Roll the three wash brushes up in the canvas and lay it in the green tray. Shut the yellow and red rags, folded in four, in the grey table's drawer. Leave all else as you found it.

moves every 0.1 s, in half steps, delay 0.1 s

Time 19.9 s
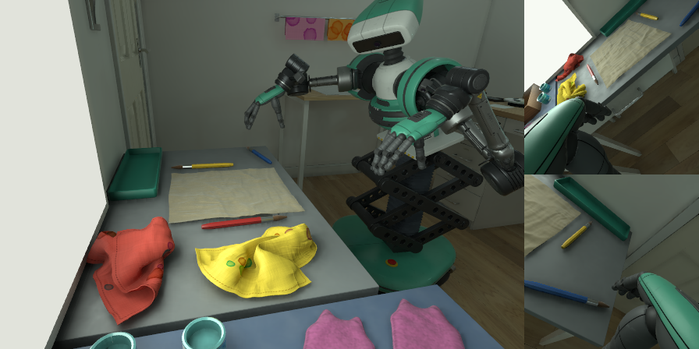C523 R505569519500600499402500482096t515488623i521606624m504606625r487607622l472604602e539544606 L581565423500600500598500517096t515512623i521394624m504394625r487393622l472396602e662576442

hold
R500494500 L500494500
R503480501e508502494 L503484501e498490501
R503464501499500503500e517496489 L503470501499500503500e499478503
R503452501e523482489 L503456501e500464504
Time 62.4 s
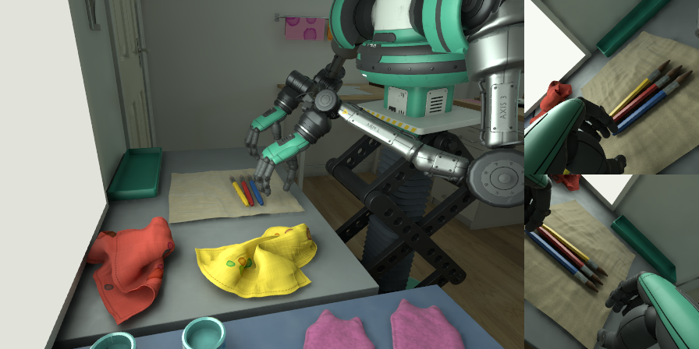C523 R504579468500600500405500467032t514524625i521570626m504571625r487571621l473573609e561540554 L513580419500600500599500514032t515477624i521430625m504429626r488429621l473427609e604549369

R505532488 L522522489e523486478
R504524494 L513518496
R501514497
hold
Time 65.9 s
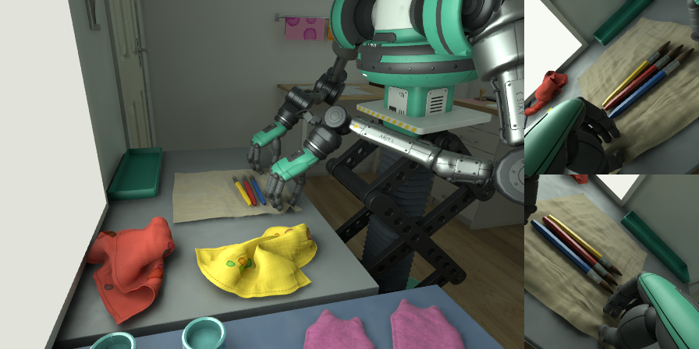C523 R504587465500600500406500467014t515531625i521559626m504561625r487561622l472563609e562542552 L516587416500600501599500514015t515470624i521439625m504439625r488437621l473436609e607548367

Rt500505500i500493500m500495500r500495500l500494500 Lt500496500i500505500m500505500r500504500l500506500
Rt500506500i500495500m500495500r500495500l500494500 Lt500496500i500505500m500505500r500504500l500506500
Rt500506500i500494499m500495500r500495500l500494500 Lt500496500i500505500m500505500r500504500l500506500
R498504501t500506500i500494499m500495500r500495500l500494500 L500504500t500496500i500505500m500505500r500504500l500506500
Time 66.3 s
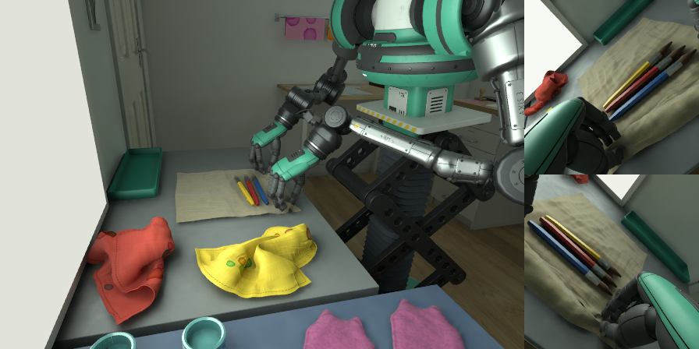C523 R504588465500600500406500467002t515536625i521551626m504555626r487555622l472556610e562542552 L516587416500600501599500514005t515466624i521445625m504445625r488442621l472443610e607548367

Rt500507500m500495500r500495500l500494500 Lt500496500i500505500m500505500r500505500l500506500
Rt500508499m500494499r500495500 Lt500496500i500505499m500505500r500505500l500506500
R500502500t500508499r500496500 L500502500t500495500i500505499m500505500r500505500
Rt501510497i500496499m500498499 Lt500494500r500505500
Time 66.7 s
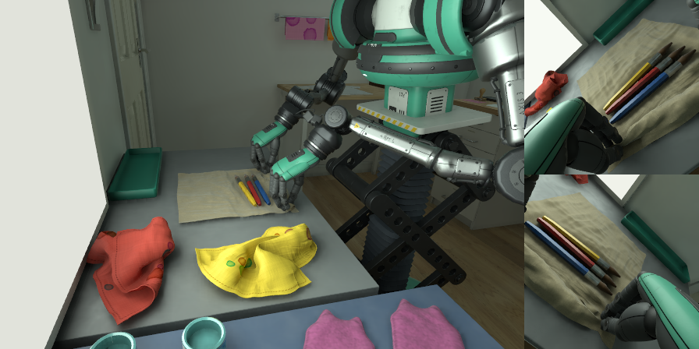C523 R504587465500600500406500467000t514540626i521548625m504549625r487549622l472550610e562542552 L516587416500600500599500514000t515463625i521450626m504451626r488447622l472450610e607548367

Rt503520492i499490496m500496498 Lt501488496i499507497m500503498r500505500
Rt504530486i498484493m500494496 Lt502476490i498513494m500507496
Rt504530485i497483492m500493496 Lt504467485i497518492m501510495
R498502501
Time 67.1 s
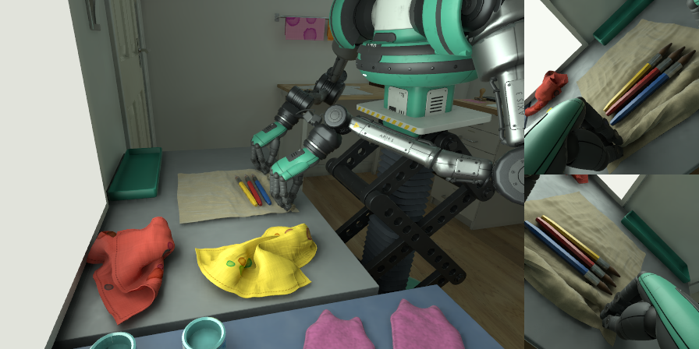C523 R504588465500600500406500467000t513544624i521548625m504549625r487547622l472549610e562542552 L516587416500600500599500514000t515463625i521451625m504453625r488453622l472452610e607548367

L502502499
R500502500m502493496
hold
hold
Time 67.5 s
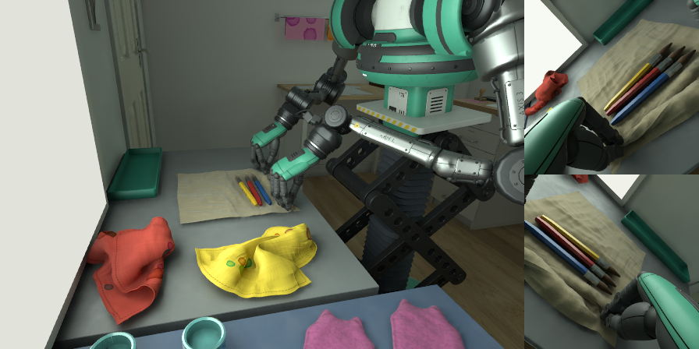C523 R504588465500600500406500467000t513546624i522548625m504549625r487547622l472549610e562542552 L516587416500600500599500514000t516463625i522451625m506452626r488453622l472452610e607548367

Rt505526487
hold
hold
hold
hold
L500504500
hold
L500502500
hold
hold
hold
hold
L500504500
hold
hold
L500502500
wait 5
L500504500
hold
hold
L500502500
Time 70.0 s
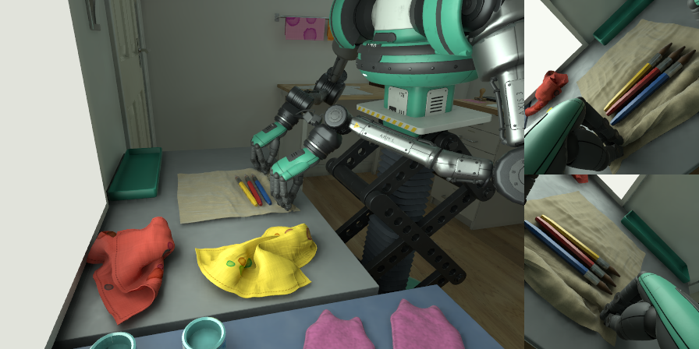C523 R504588465500600500406500467000t513546624i522548625m504549625r487547622l472549610e562542552 L516587416500600500599500514000t516463625i522451625m506452626r488453622l472452610e607548367

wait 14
R499500498501500497500 L500500500
R497496499500500496500 L497498499499502498500
R493490499500500496500 L496492500500502496500
R490484498501500493500 L493486499501502493500
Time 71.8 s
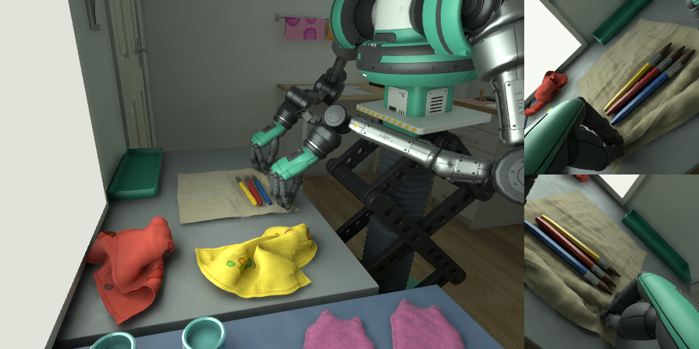C523 R504587465502600501406502467000t513546624i522548625m504550625r487547622l472549610e561542552 L515587416502600500599498513000t516463625i522451625m507452626r488453622l472452610e606548367

R488482495502500490500 L490484498500500491500
R487484495505500488500 L488484497501500488500
R485486496505500487500 L485484496502500486500
R482486495505500487500 L482486495501500484500
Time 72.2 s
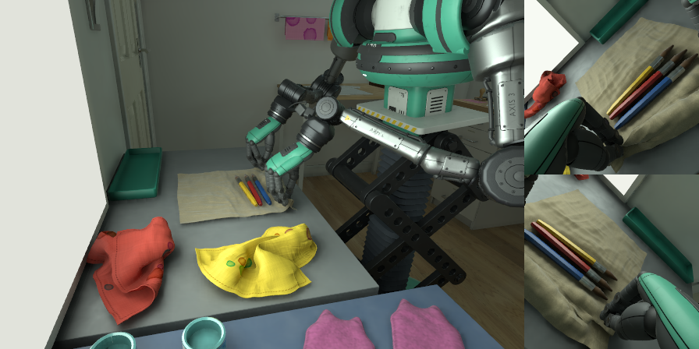C523 R501584464510599503406511467000t513546624i522548625m504550625r487547622l472549610e556543548 L513583416510600501599490513000t516463625i522451625m507452626r488453622l472452610e600549368

R482488495506500486500t502497501i499502500m500501500r500504500l500504500 L482488495501500484500
R482488495506500484500t501497501i499503501m499501501 L480488496503500483500
R480490496506500484500t501497500i500502500m499501500 L479490494504500485500
R479492494506500486500t501501499i500499500 L478492495502500486500
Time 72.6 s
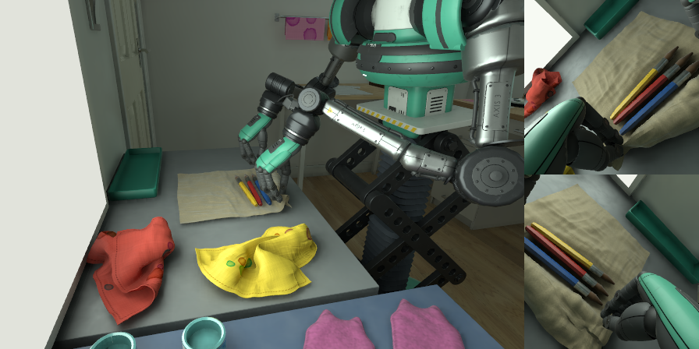C523 R498581463521598507408522467000t514543625i522552626m503551626r487550622l472553610e550545542 L510581415521598503597478512000t516463625i522451625m507452626r488453622l472452610e592550371

R479496494506500486500 L479496494502500486500
R479498494505500487500 L478498495501500484500
R478498495505500487500t501503499m500499500 L479498494502500486500
R479498494505500487500t501503499i500498499 L480498496502500486500
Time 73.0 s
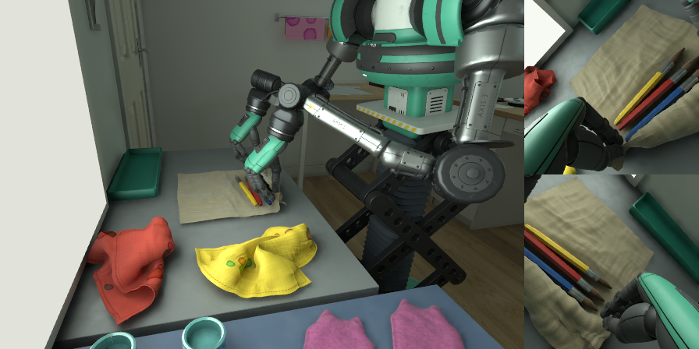C523 R494581462531594511411533468000t514543624i522551626m503551625r487551622l472553610e544546536 L506580414532595504594468512000t516463625i522451625m507452626r488453622l472452610e584550374

R485498496504500489500m501499500 L486498498502500490500
R490498498 L490498498499500494500
R496498500501500497500t501504499m501499499
Rm500498499 L500498500500500500500
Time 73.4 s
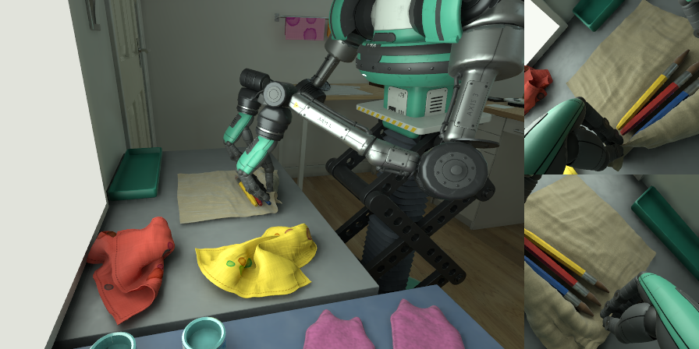C523 R492580462536592513413538469000t514543624i522551626m504551626r487551622l472553610e541546533 L504580413537593504592463512000t516463625i522451625m507452626r488453622l472452610e580550375

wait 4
L500500500
hold
hold
hold
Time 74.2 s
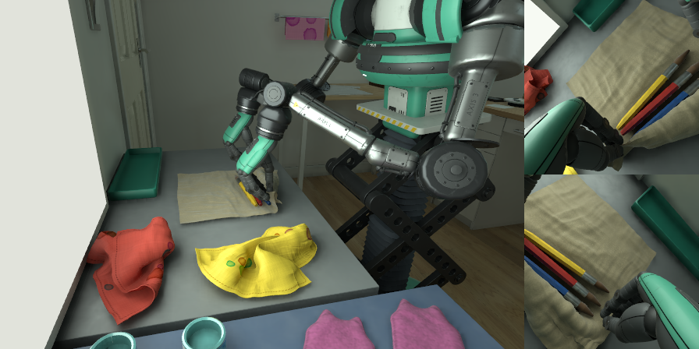C523 R492580462536592513413538469000t514543624i522551626m504550625r487551622l472553610e541546533 L504580414537593504592463512000t516463625i522451625m507452626r488453622l472452610e580550375

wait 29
R504498500499500503500t500502499i500499500m500500499r500501500l500501500
R507500501498502505500t500493500i500507501m500508500r500509501l499507501
R515502504496502511500t500482500i501516501m499520502r500518501l499513501
R522500505494502516500t500477500i501521500m499521500r500522500l499519500
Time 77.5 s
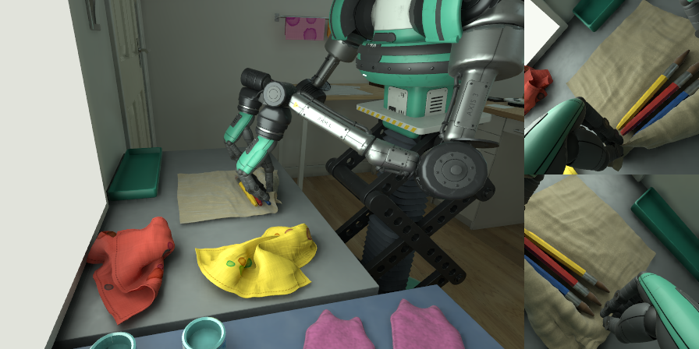C523 R493580462533594511411534469005t514537624i523557627m503558626r487559623l471559610e543546535 L503580414537593504592463512000t516463625i522451625m507452626r488453622l472452610e580550375

R525500506494502519500i499519500m501515500r500514499l501515499
R527500505494502519500t501491500i498509499r500507499
R527500505494502519500m501502500l501505499
R527500505494502519500
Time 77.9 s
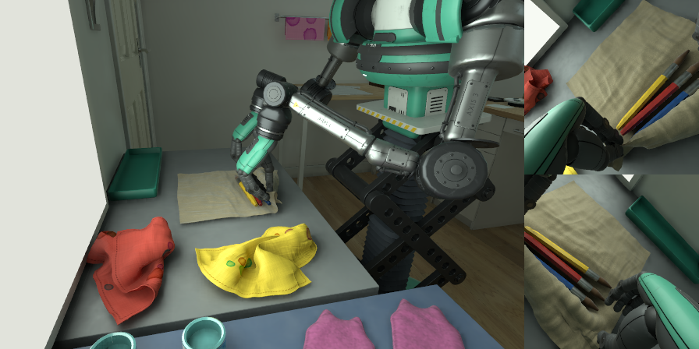C523 R497581463521598507407522469038t514520624i522574626m504573626r487573622l472574609e551545542 L504580414537593504592463512000t516463625i522451625m507452626r488453622l472452610e580550375

R527502505494502519500
R525504506495502518500
R522506505496502515500
R521510503495502512500
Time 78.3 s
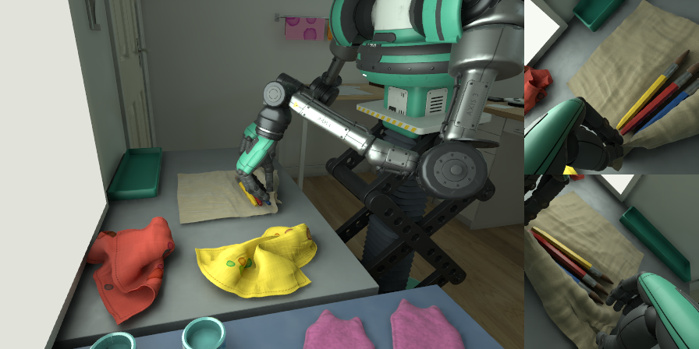C523 R502581464508600503405508470038t515520624i521574626m504573626r487574622l472576609e558544548 L504580414537593504592463512000t516463625i522451625m507452626r488453622l472452610e580550375

R518514500495502509500
R514518502497502508500
R509520500
R507520501
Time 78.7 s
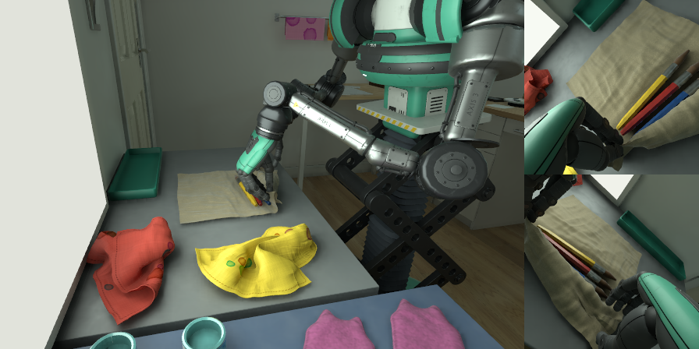C523 R505585464501600500404501471038t515520624i521574626m504573626r487574622l472576609e562543550 L504580414537593504592463512000t516463625i522451625m507452626r488453622l472452610e580550375

R502514499
R500508500
R500504500
hold
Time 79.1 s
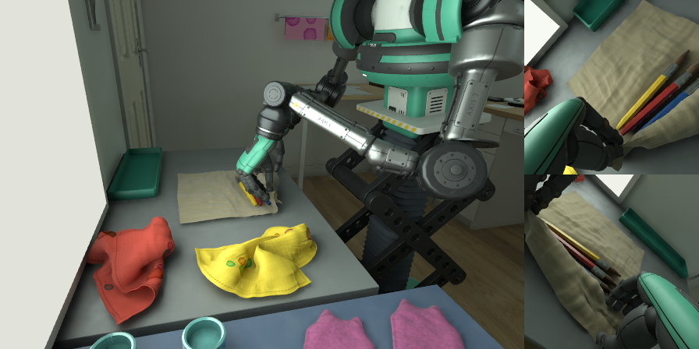C523 R506587464501600500404501471038t515520624i521574626m504573626r487574622l472576609e563543550 L504580414537593504592463512000t516463625i522451625m507452626r488453622l472452610e580550375

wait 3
R500500500
R500502500
hold
R500502500
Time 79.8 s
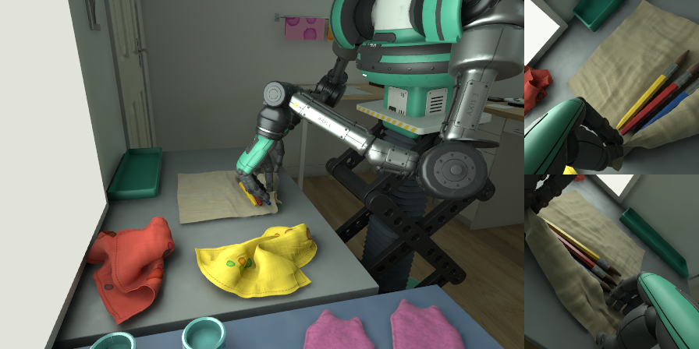C523 R506588464501600500404501471038t515520624i521574626m504573626r487574622l472576609e563543550 L504580414537593504592463512000t516463625i522451625m507452626r488453622l472452610e580550375

R500504500
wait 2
Rt500503501i500497500m500497500r500497500l501497500
Rt500508500i500491500m500491500r500491500l501491500
Rt500507500i500493500m500495500r500493500l500493500
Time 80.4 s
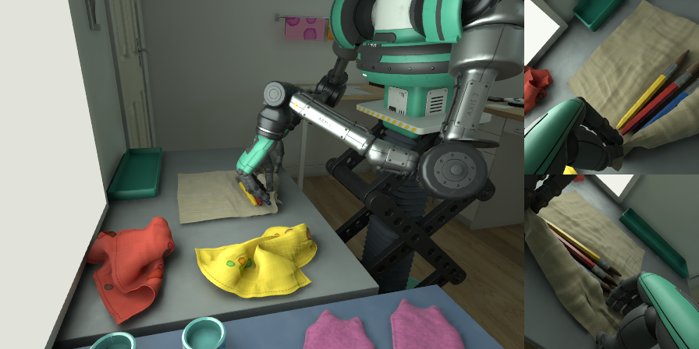C523 R505588464501600500404501471029t515524624i521569626m504568626r487568622l473571609e563543550 L504580414537593504592463512000t516463625i522451625m507452626r488453622l472452610e580550375

R501502502t501512498i500493499m500497499r500494500l500493500
Rt502522494i499489497m500495498r500495500l500494500
Rt503527490i499486495m500492497r500495500
Ri499488496l500496500
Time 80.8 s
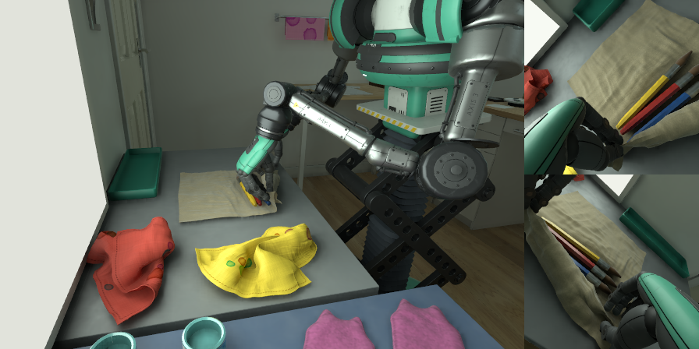C523 R506588464501600500404501471001t516544620i520558623m504562624r487563622l472564609e563543550 L504580414537593504592463512000t516463625i522451625m507452626r488453622l472452610e580550375

Rt501511495i500492498m500494499r500496500l500497500
hold
Rt502509496i500490497m500497500r500497500l500497500
Rt501508498m500498500r500497500l500497500
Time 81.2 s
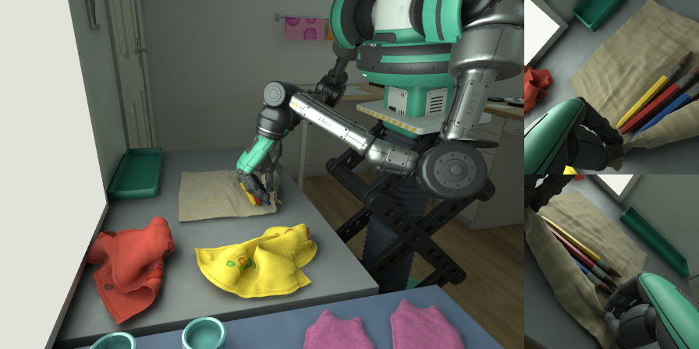C523 R506588464501600500404501471000t516546619i521558624m504557623r487559622l472561609e563543550 L504580414537593504592463512000t516463625i522451625m507452626r488453622l472452610e580550375

Rt501503500i499493498r500497500l500497500
Rr500497500l500497500
Rt501503499i499492498m500499500
Rt501504499i500492498r500498500l500498500
Rm500499500
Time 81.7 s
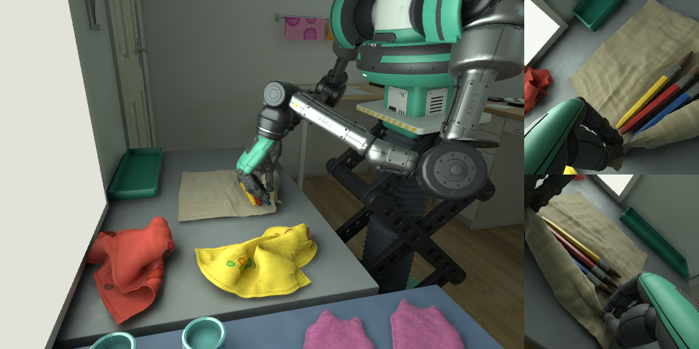C523 R506588464501600500404501471000t516546620i521558625m504556623r487554622l472556609e563543550 L504580414537593504592463512000t516463625i522451625m507452626r488453622l472452610e580550375

hold
Ri500492497m500498500r500499500l500499500
Rt501505498
R500498500
R499496498i499492497
R497492499501500497500
R495488498503498496500
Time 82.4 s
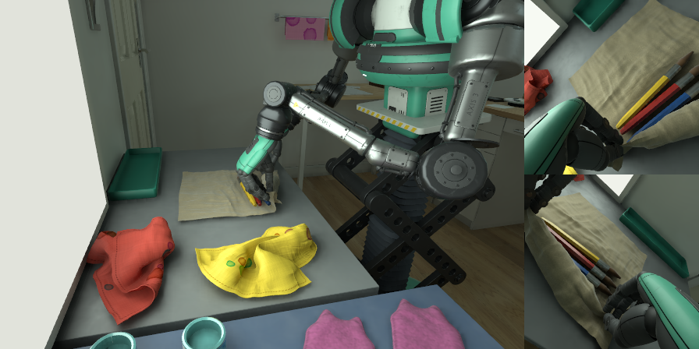C523 R505587464502600500404502471000t516546620i521558625m504555624r487554622l472556609e563543550 L504580414537593504592463512000t516463625i522451625m507452626r488453622l472452610e580550375

R492486497503498496500r500499500
R490486498504498494500
R488488499503498492500
R487488500503498492500
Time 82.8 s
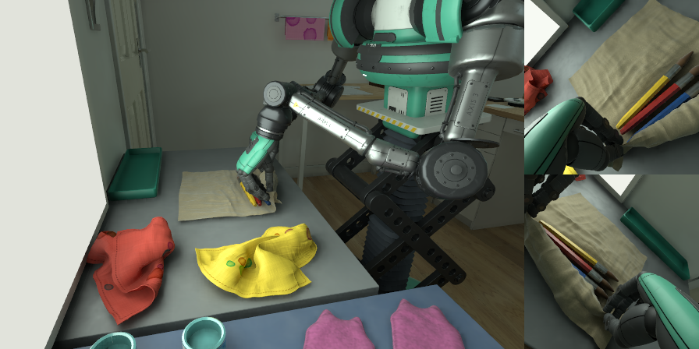C523 R504584464506600502405507470000t516546620i521558625m504555624r487553622l472555609e559544548 L504580414537593504592463512000t516463625i522451625m507452626r488453622l472452610e580550375

R487490500503498492500
R488490499503498492500l500499500
R493492499503500492500
R495494498
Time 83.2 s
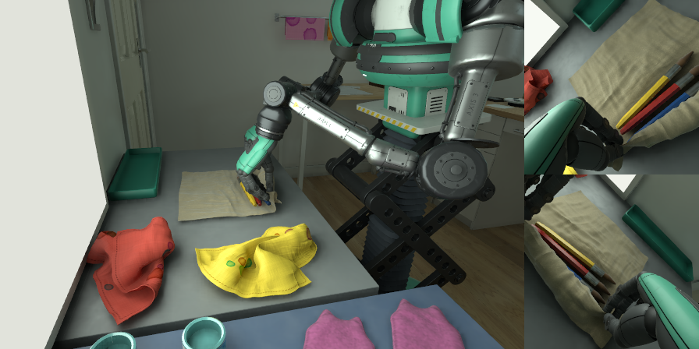C523 R501582464512599504406513469000t516546620i521558625m504555624r487553622l472555609e556545546 L504580414537593504592463512000t516463625i522451625m507452626r488453622l472452610e580550375

hold
hold
hold
R496498500501498497500
R493498499502498495500
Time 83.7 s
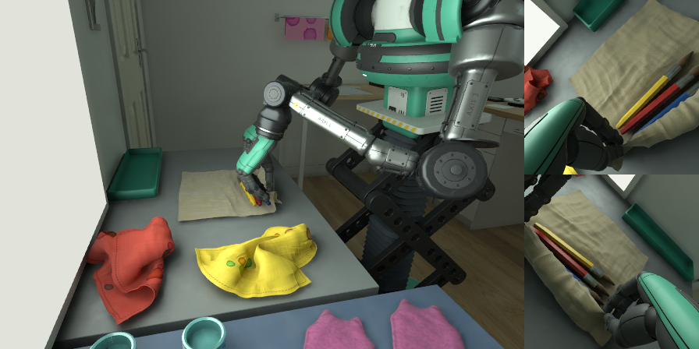C523 R501582464513599505406514469000t516546620i521558625m504555624r487553622l472555609e555545545 L504580414537593504592463512000t516463625i522451625m507452626r488453622l472452610e580550375

R486498498503500492500
R483496497504500489500
R479494494505500487500
R478494495505500487500
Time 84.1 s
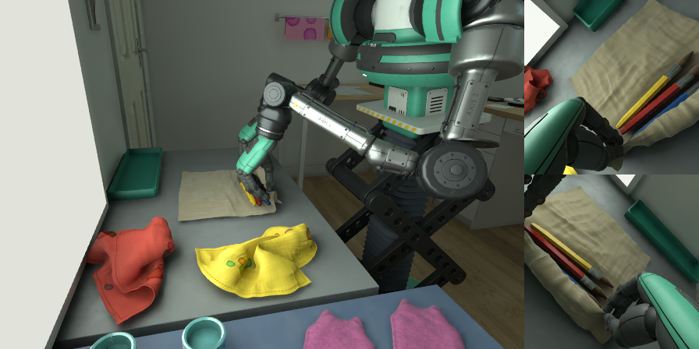C523 R498582463521598507407522469000t516546620i521558625m504555624r487553622l472555609e551546541 L504580414537593504592463512000t516463625i522451625m507452626r488453622l472452610e580550375

R478496495506498486500
R479496497506498484500
R478494495504500485500 L497500499
R478496495505500487500 L495500498
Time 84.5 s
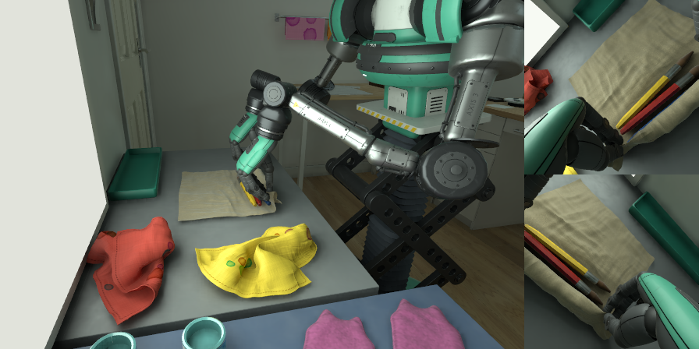C523 R494581462531594511411533469000t516546620i521558625m504555624r487553622l472555609e544546535 L503580413537593504592463512000t516463625i522451625m507452626r488453622l472452610e580550375

R478498495505500488500 L492500497500500496500
R478500495504500489500 L488502497501500493500
R478500495502500490500 L483504497502500490500
R480502496505500491500 L480504496502500490500
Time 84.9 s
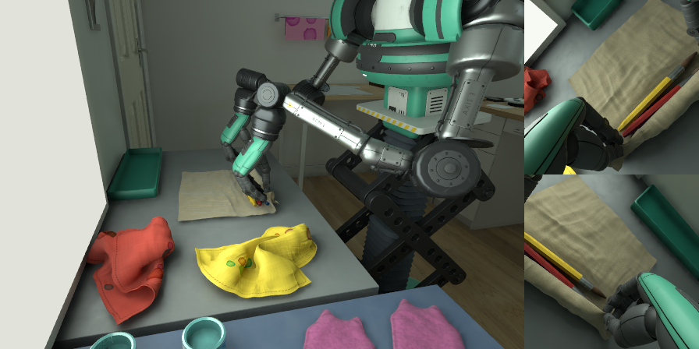C523 R489581461539591514414541470000t516546620i521558625m504555624r487553622l472555609e539546530 L501581413541591505590459512000t516463625i522451625m507452626r488453622l472452610e576549376

R479504494505500491500 L479506494501500488500
R479506494504500489500 L479506494501500488500
R479504494504500489500 L480506496501500488500
R480504496504500489500 L480504496502500490500
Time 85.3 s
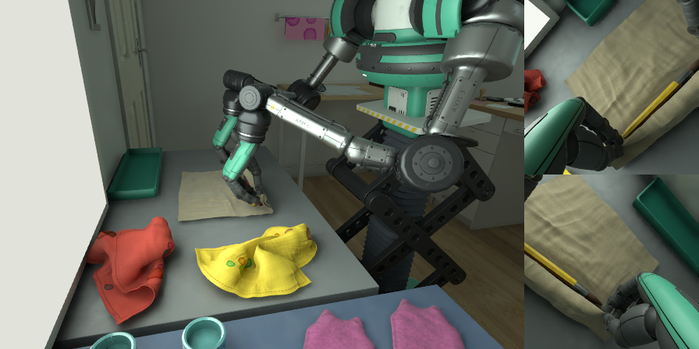C523 R485581460546587516417549471000t516546620i521558625m504555624r487553622l472555609e534545525 L497582412549587506586451511000t516463625i522451625m507452626r488453622l472452610e570548378

R486504498503500492500 L485504496503500492500
R492502497502500495500 L492502497502500495500
L497500499
hold
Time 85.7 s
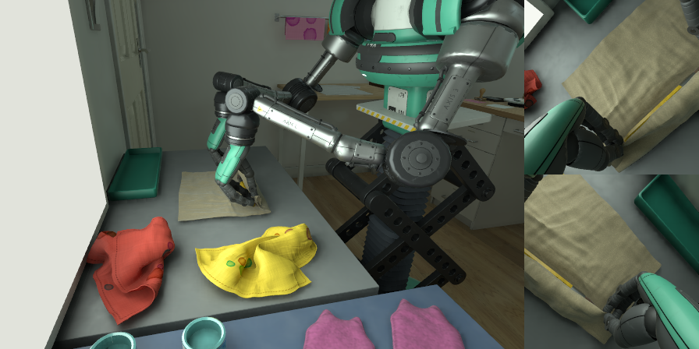C523 R483582460550585518420553472000t516546620i521558625m504555624r487553622l472555609e532544523 L495582411552585507584447511000t516463625i522451625m507452626r488453622l472452610e567547379

R500500500
hold
L500500500
R498500501 L497500499499500498500
R496500500 L496500500
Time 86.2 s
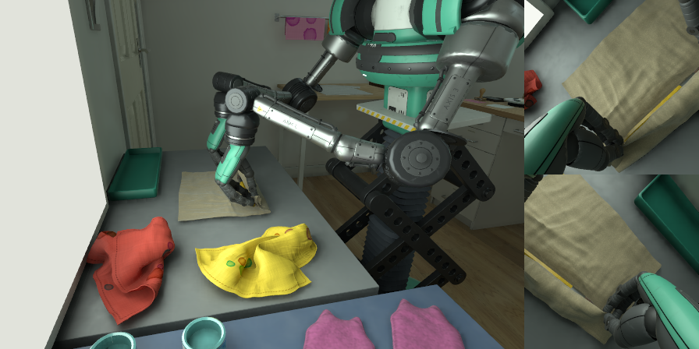C523 R483582460550585518420553472000t516546620i521558625m504555624r487553622l472555609e532544523 L495582411553585506584447511000t516463625i522451625m507452626r488453622l472452610e566547379

R492500497501500497500 L493502499501500497500
R489500496500500496500 L489502496501500497500
R488502497502500495500 L485502496500500496500
R485502496 L485502496500500496500
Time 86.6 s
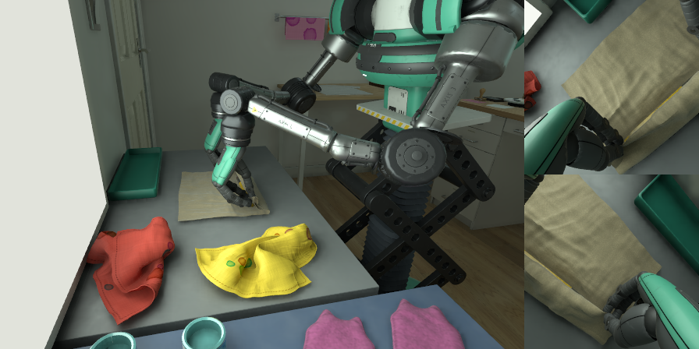C523 R481582459552584518421555472000t516546620i521558625m504555624r487553622l472555609e530543521 L493583411555583507583445511000t516463625i522451625m507452626r488453622l472452610e564546380

R485502496501500497500 L486504498500500496500e483490497
R486504498501500497500 L488504497501500497500e482488491
R488504497501500497500 L489506496e486488489
R489506496 L489506496e488490490
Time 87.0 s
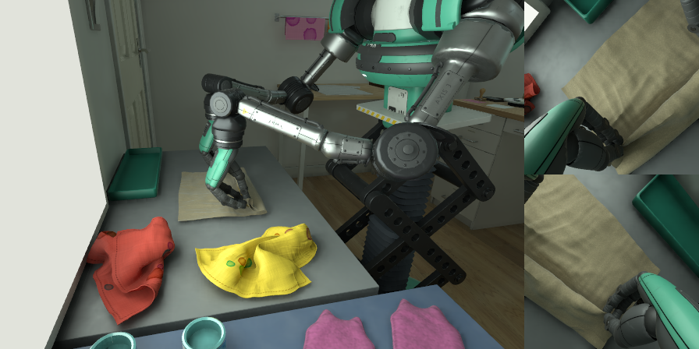C523 R478583459554582519422557473000t516546620i521558625m504555624r487553622l472555609e528542518 L490584410557582507581443510000t516463625i522451625m507452626r488453622l472452610e560544379

R490508498 L490508498500500500500
R493510499 L492508497
R493506499 L495506498
R495504498 L496504500
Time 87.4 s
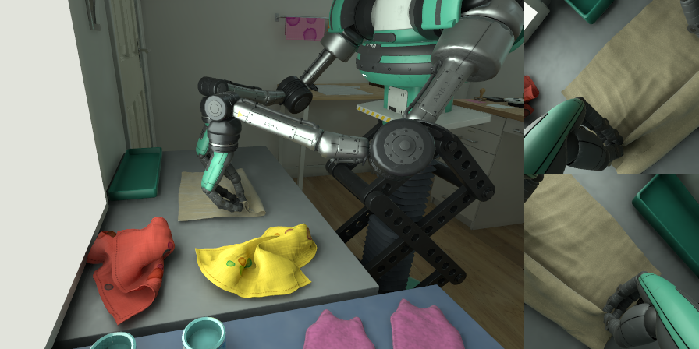C523 R476585458554582519423557473000t516546620i521558625m504555624r487553622l472555609e527542517 L488586410557582507581443510000t516463625i522451625m507452626r488453622l472452610e559543379

hold
L500500500
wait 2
L497500499
R497500499499500503500 L496500500499500503500
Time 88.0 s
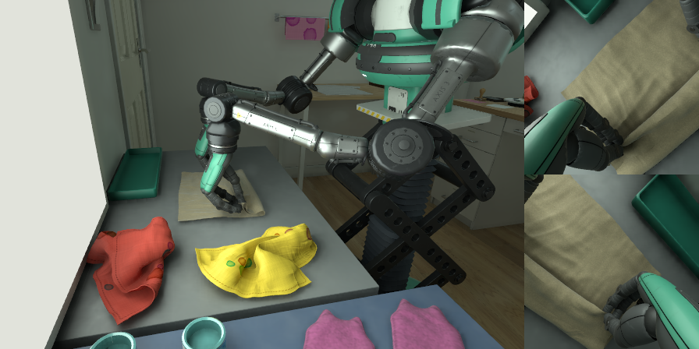C523 R476585458554582519422557473000t516546620i521558625m504555624r487553622l472555609e527542517 L488586410557582507581443511000t516463625i522451625m507452626r488453622l472452610e559542379

R493500499497500508500 L493500499499500507500
R491498500496500511500 L492500497499500512500
R490498498496500511500 L489500496499500512500
R490498498496500511500 L488500497497500512500
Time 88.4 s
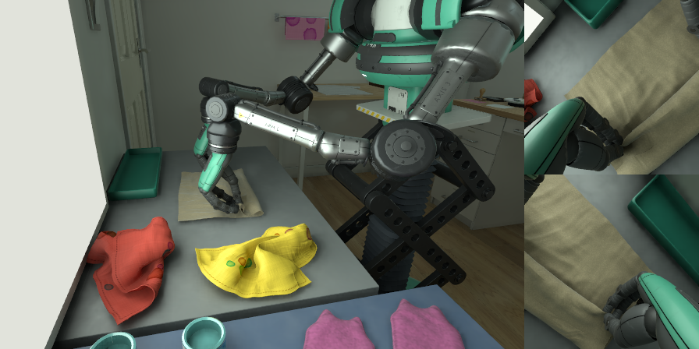C523 R474585458548586517419551471000t516546620i521558625m504555624r487553622l472555609e528542518 L486586409551586506585448511000t516463625i522451625m507452626r488453622l472452610e560543378

R490500498496500511500 L488500497497500512500
R490500498496500511500 L489500496499500512500
R495500498497500508500 L492502497499500507500
R496500497498500505500 L495502498500500504500
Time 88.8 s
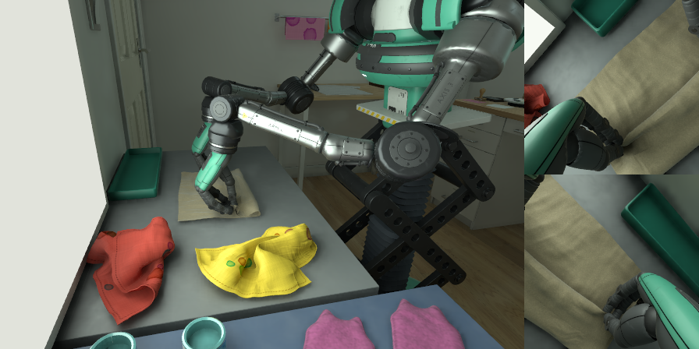C523 R472586457542589515416545470000t516546620i521558625m504555624r487553622l472555609e529543520 L483587409545589505589455511000t516463625i522451625m507452626r488453622l472452610e561543377

hold
hold
hold
R500496500t501503499i500493498r500501500l500501500 L500496500t502471487i497514493m498507495r500498500l500498500
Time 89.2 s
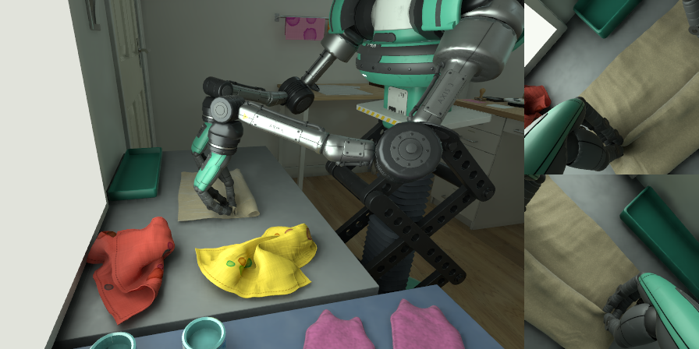C523 R472586457541590515415544470000t516546620i521558625m504555624r487553622l472555609e529543520 L483587409544590505589456511000t516463625i522451625m507452626r488453622l472452610e561543377

R500494500t500495502i500499499m500504501r500506500l500506500 L500494500t501486494i498502498m498498498r499492501l499492500
Rt500486503i500505500m500509501r500511500l500508500 L500494500t500503498i500488501m498486499r500487500l499487500
Rt499483504i500508501m500510502r500512500l500511500 Lt500510500i499484501m500486500r500483501l500485500
Ri500508501m500507501l500508500 Lt500513500i499485499m500484500r501489500l500490500
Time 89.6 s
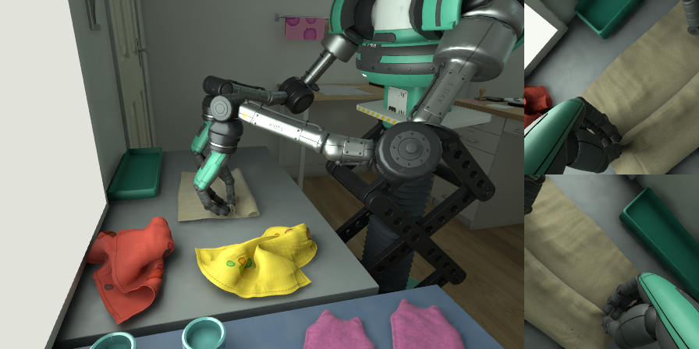C523 R471585457541590515415544470012t515535623i521561625m504562625r487562622l472562609e529543520 L483586409544590505589456511007t515463623i522441626m504442625r487441622l471440610e561543377

Lt500509501i499492499m500492500r500493500l500493500
Rt500498500l501502500 Lt500503500l501496500
hold
hold
R498498501499500503500 L498498501499500503500m500500501
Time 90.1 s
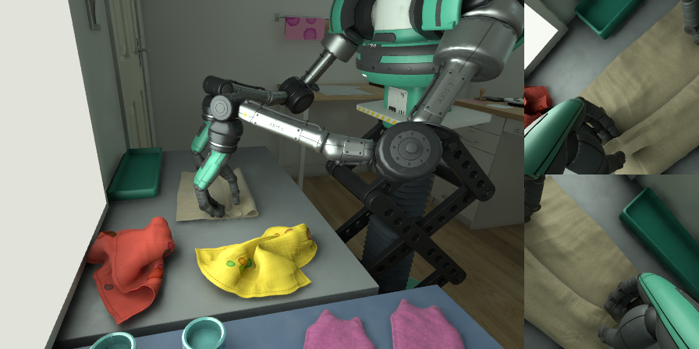C523 R472585457541590515415544470022t515529624i521566625m504565625r487566622l473568609e529543520 L483586409544590505589456511022t515472624i521435625m504434625r487434622l473432610e561543377

R496494500 L497494499500500504500i501498501
R490490498498500505500 L495490498499500507500
R488488497495500509500 L492486497498500510500i500501500
R492484497495500513500 L493482499497500512500
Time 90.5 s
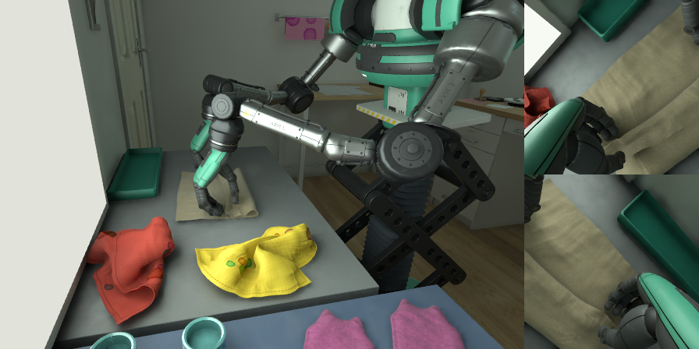C523 R470584457538591514414541470022t515528624i521566625m504565625r487566622l473568609e529542521 L481585408540591505591460512023t515472624i521433626m504434626r487434622l473432610e562543376

R497482499494500516500 L497480499497500517500
R504478500492500520500 L504478500499500521500
R510478502493500521500 L510476502497500521500
R512478503493500521500 L512478503497500521500
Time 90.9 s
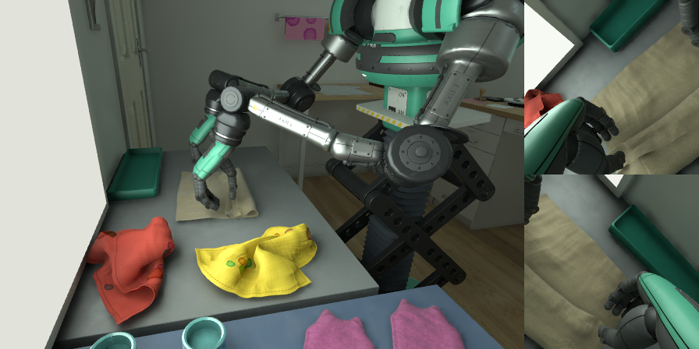C523 R469580456526596509409528468022t515528624i521566625m504565625r487566622l473568609e532544525 L481581408528596503595472512023t515472624i521434625m504434626r487434622l473432610e567545374

R512480503494500519500 L512480503497500521500
R508486503494500516500 L509484500499500516500
R505490502496500511500 L505490502498500510500
R503496501
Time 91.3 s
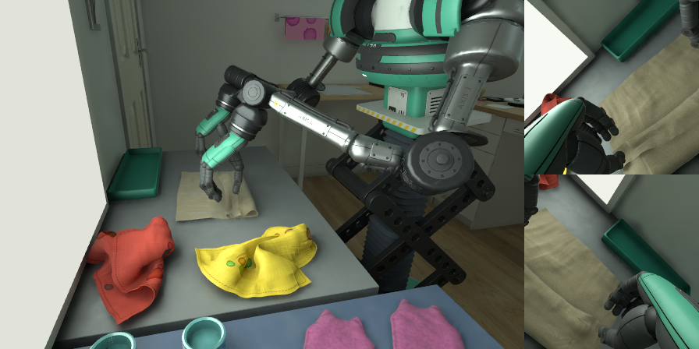C523 R471576457513599505407514467022t515528624i521566625m504565625r487566622l473568609e536545530 L482577408515599502598485512023t515472624i521434625m504434626r487434622l473432610e572546371

hold
L500500500
hold
Rt500497500i500503500m500503500r500503500l500503500 Lt500503500i500497500m500497499r500497500l500497500
R504500498498500501500t500491500i500508500m500508500r500509500l500509500 L503498501501500502500t500509500i500491500m500491499r500491500l500491500
